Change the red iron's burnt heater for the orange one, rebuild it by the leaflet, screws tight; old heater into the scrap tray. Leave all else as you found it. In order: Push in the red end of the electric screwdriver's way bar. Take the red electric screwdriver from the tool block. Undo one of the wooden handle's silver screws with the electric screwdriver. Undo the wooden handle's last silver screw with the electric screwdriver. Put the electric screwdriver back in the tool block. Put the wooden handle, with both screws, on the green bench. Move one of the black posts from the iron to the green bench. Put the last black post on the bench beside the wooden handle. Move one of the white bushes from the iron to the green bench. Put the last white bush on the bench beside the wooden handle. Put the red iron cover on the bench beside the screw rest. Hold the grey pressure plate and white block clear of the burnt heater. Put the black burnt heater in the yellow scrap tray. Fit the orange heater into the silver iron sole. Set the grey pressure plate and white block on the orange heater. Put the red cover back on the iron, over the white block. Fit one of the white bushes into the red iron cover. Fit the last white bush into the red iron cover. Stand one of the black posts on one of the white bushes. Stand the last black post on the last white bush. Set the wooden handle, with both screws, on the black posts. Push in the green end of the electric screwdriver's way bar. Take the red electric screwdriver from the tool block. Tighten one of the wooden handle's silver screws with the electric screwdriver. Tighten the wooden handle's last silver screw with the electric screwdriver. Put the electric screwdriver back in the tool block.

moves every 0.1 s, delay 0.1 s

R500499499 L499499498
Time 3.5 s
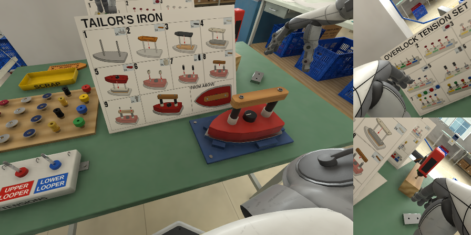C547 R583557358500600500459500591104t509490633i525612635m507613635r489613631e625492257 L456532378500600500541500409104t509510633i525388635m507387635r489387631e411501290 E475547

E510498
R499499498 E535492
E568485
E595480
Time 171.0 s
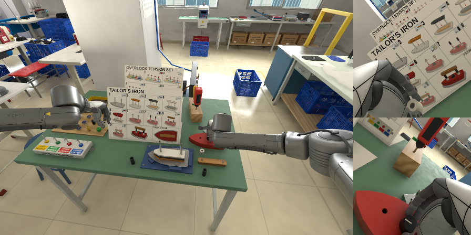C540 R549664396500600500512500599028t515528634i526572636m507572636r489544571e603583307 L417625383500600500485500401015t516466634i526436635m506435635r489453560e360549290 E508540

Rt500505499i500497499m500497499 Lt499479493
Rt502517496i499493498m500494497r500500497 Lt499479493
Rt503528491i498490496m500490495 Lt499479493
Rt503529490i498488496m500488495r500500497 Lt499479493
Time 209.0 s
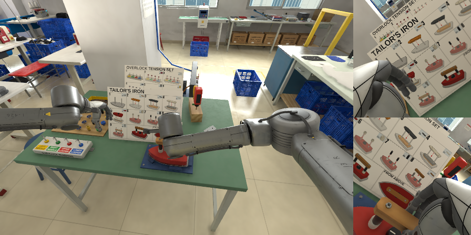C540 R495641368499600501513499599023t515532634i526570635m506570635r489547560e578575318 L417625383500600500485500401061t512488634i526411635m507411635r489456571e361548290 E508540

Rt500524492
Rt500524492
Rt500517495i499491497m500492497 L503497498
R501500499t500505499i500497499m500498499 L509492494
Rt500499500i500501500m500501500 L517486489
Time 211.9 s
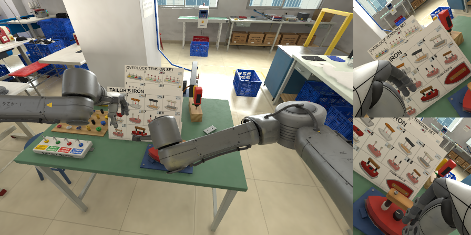C540 R492627349499600501513499599000t517540635i525555636m507555636r489543571e579570320 L445604367500600500485500401061t512488634i526411635m507411635r489456571e365542296 E508540

Rt501505500 B517496500
Rt500504499i500498499m500498499 L502500501 B527494501
Rt501511496i499495497m500495497r500500498 B536491501
Rt502517493i498492496m499492496r500500497 B542490501
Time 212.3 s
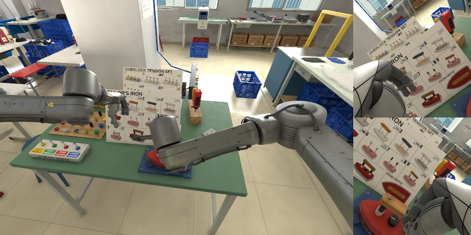C540 R493627350499600501513499599000t517544635i526554636m507554635r489543571e579570319 L446604368500600500486500401061t512488634i526411635m507411635r489456571e365542296 E508540

Rt501510496i498495498m499496498r500500497 B545489502
Rt500502499i499498499m499500500r500500497 B544490502
Ri499498499m501500500r500500497 B541490501
Rt500502499m501500500r500500497 B534492500
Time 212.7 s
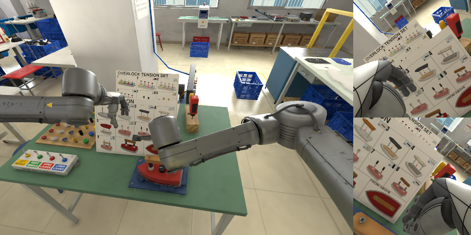C540 R492627348499600501513499599000t518545634i525555635m506553634r489544566e579570319 L445604366500600500485500401061t512488634i526411635m507411635r489456571e364542295 E508540

Ri500498500r500501498 B524494501
B514497501
Rr500501500
Ri499497499
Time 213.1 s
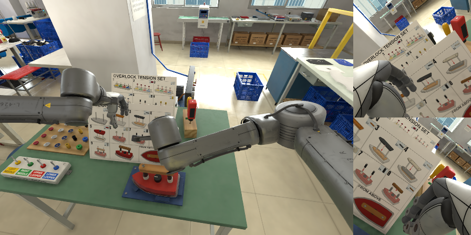C540 R492627347499600501512499599000t518544634i526555636m507553634r489545565e578570318 L445604366500600500485500401061t512488634i526411635m507411635r489456571e364541294 E508540

hold
hold
hold
hold
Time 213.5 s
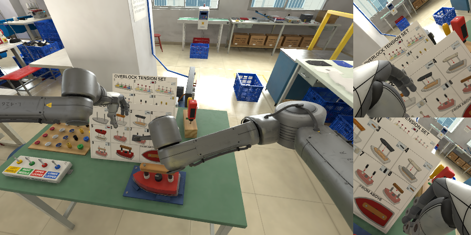C540 R492627349499600501513499599000t518544634i526555636m507553634r489545565e579570319 L445604367500600500486500401061t512488634i526411635m507411635r489456571e365542296 E508540

hold
hold
L507492502499498499500
R501499499 L515485509497497498500
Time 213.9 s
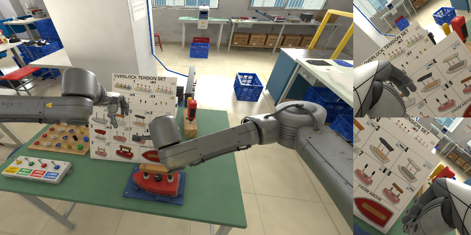C540 R492627348499600501513499599000t518544634i526555636m507553634r489545565e579570320 L446603367501600499487499401061t512488634i526411635m507411635r489456571e366542297 E508540

L524480516496495497500
L530478520495494496500
L535479522494493496500
L537482524494492496500
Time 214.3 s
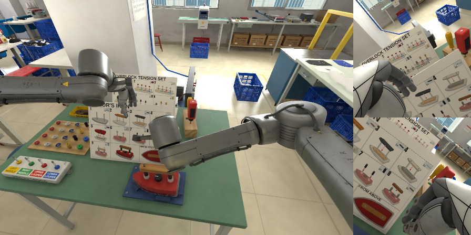C540 R492627349499600501513499599000t518544634i526555636m507553634r489545565e579570319 L456595374506600493493493400061t512488634i526411635m507411635r489456571e372541305 E508540

L540488526494492495500
L542493527495492495500e542502535
L543497528495492495500
L543498528495492495500
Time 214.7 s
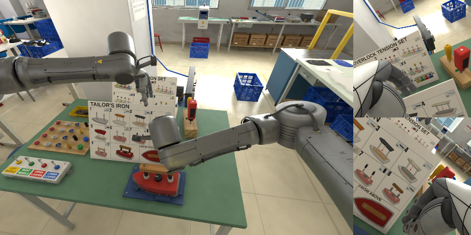C540 R492627348499600501513499599000t518544634i526555636m507553634r489545565e579570319 L474591386515598484505483402061t512488634i526411635m507411635r489456571e388541320 E508540

L543499528495492495500
L542500528495492496500
L541502527495492495500
L539503526495492495500
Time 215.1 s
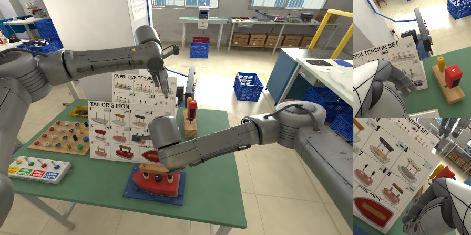C540 R492627348499600501513499599000t518544634i526555636m507553634r489545565e578570319 L495592399525594476516471406061t512488634i526411635m507411635r489456571e413544334 E508540

L533511522495492495500
L526520517495492495500
L517530512495492495500e526519506
L509539507495491495500e518522505
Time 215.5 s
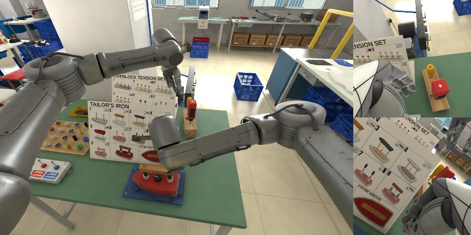C540 R492627348499600501513499599000t518544634i526555636m507553634r489545565e578570319 L507599407535589470524461411061t512488634i526411635m507411635r489456571e428549338 E508540

L503547503495491495500e509528501
L499551501495492495500e505532499
L498553499495492495500e505532499
L498551499495492495500
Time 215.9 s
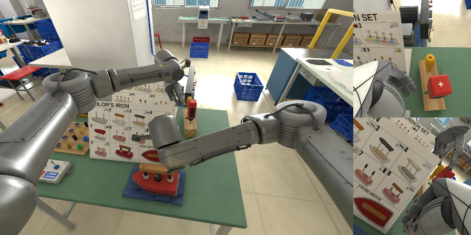C540 R492627348499600501513499599000t518544634i526555636m507553634r489545565e578570319 L508621408545583467531451419061t512488634i526411635m507411635r489456571e430561338 E508540

L499548498495493496500
L499541498495493496500
L500530498497495497500
L499520499498496498500
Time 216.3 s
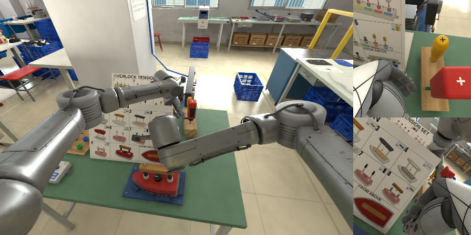C540 R492627348499600501513499599000t518544634i526555636m507553634r489545565e578570319 L508638408553577465535443426061t512488634i526411635m507411635r489456571e432572337 E508540

L500509498
L500502498
hold
hold
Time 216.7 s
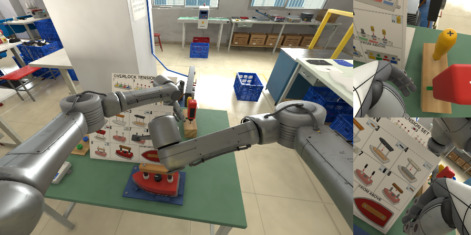C540 R492627348499600501513499599000t518544634i526555636m507553634r489545565e578570319 L508641408554577466536442427061t512488634i526411635m507411635r489456571e433574336 E508540

R510499500i500498499r500500501 L509500500
R521499501t499495501i501507501m500509502r500499502 L516501501
R534498503t496480501i501520502m501521502r500499504 L517501500
R542498503t495470500i501529501m500529500r500499505e540494489 L514499499
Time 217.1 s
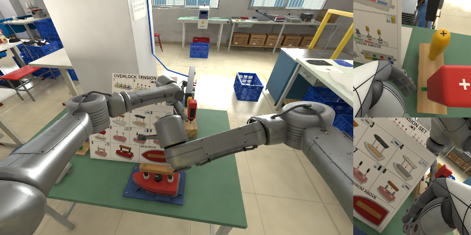C540 R500627349499600501513499599010t516537635i527563637m507563636r489544567e586569317 L513642409554576465536442427061t512488634i526411635m507411635r489456571e438574337 E508540

R546498504t496475499i500525499m499523499e543492486 L512498499
R549498504500501499500i499516498m499516499r500500502e545493483 L510498499
R550498505r500500501e545493480 L507499498
R550497505e545492477 L501499498
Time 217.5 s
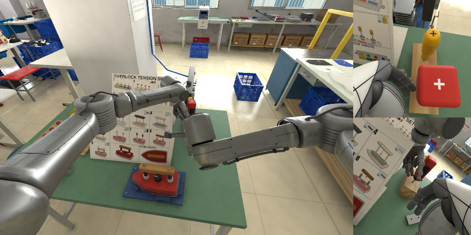C540 R520627351499600501513499599060t512513634i526589635m507589635r489543571e605566310 L516642409554577466536442427061t512488634i526410635m507411635r489456571e442574337 E508540

R550497505e543490475 L490496498
R550498505 L481493497t500502500i500498500m500498500
R549498504499501500500 L479485497501501501500t499505500i500495500m500494500
R548498504 L482477497502502501500t499506500i500494500m500493500
